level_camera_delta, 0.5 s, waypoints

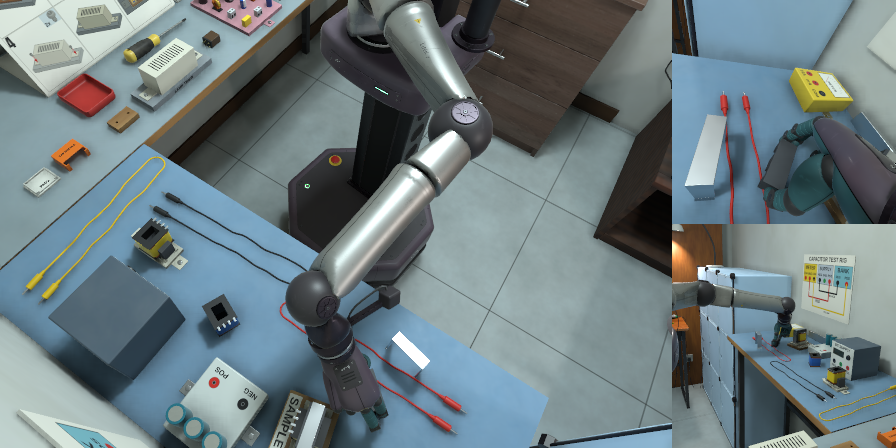R 101 813 138, 23 97 8, 33 0 -94, 60, tips 16 14 124, 23 90 128, 6 88 125, -10 40 62, -21 39 56. Camera 839, 5 87 49, 100 -6 0

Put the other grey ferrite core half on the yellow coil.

R484452510500521500485t500519497i500498500m500482497r500500495l500501496
